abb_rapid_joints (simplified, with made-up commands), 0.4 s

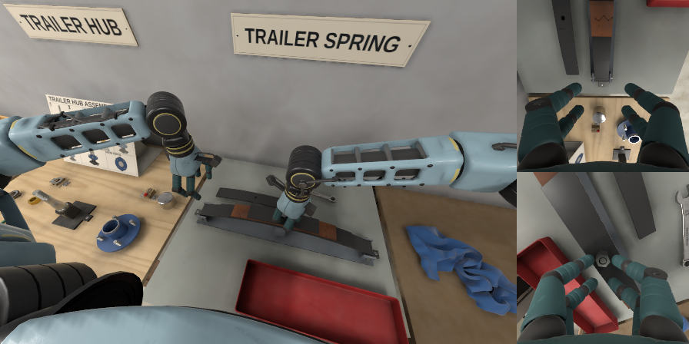R joints 106 19 -112 112 -82 69 -62, 369 -16 139, 0 0 -100, 87 -50 0, 23, tips 19 -19 131, 19 20 131, -19 15 129, -19 -15 130. L joints 107 73 -102 128 96 -90 55, 376 258 211, 0 0 -100, -100 0 0, 57, tips 19 37 131, 19 -36 131, -19 -36 131, -19 37 131. Torso joints 714. Base. Camera 129 20 610, 63 15 -76, 23 -97 0
T_ROB_R: MoveAbsJ [105.8,19.3,-112.2,112.0,-81.8,69.2,-61.7], v10, fine, tool0;
T_ROB_R: g_MoveTo 22.7;
T_ROB_R: Set_thumb [19.1,-19.0,130.6];
T_ROB_R: Set_index [18.6,19.9,130.7];
T_ROB_R: Set_middle [-18.6,15.3,129.4];
T_ROB_R: Set_ring [-18.6,-15.3,129.5];
T_ROB_L: MoveAbsJ [107.4,72.7,-102.5,128.1,96.5,-90.1,54.8], v10, fine, tool0;
T_ROB_L: g_MoveTo 57.4;
T_ROB_L: Set_thumb [18.6,37.1,130.9];
T_ROB_L: Set_index [18.6,-36.5,131.1];
T_ROB_L: Set_middle [-18.6,-36.5,131.1];
T_ROB_L: Set_ring [-18.6,36.5,131.1];
Set_torso [713.9];
Set_base [0.0,0.0,0.0];

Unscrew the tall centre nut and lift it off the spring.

T_ROB_R: MoveAbsJ [108.6,14.8,-114.2,111.3,-79.0,66.0,3.1], v50, fine, tool0;
T_ROB_R: g_MoveTo 23.3;
T_ROB_R: Set_thumb [19.1,-20.2,130.6];
T_ROB_R: Set_index [18.6,19.1,130.7];
T_ROB_R: Set_middle [-18.6,19.3,130.6];
T_ROB_R: Set_ring [-18.6,-20.0,131.0];
T_ROB_L: MoveAbsJ [107.3,72.7,-102.5,128.1,96.4,-90.0,54.8], v10, fine, tool0;
T_ROB_L: g_MoveTo 57.7;
T_ROB_L: Set_thumb [18.6,37.3,131.0];
T_ROB_L: Set_index [18.6,-36.9,131.1];
T_ROB_L: Set_middle [-18.6,-36.9,131.2];
T_ROB_L: Set_ring [-18.6,36.9,131.1];
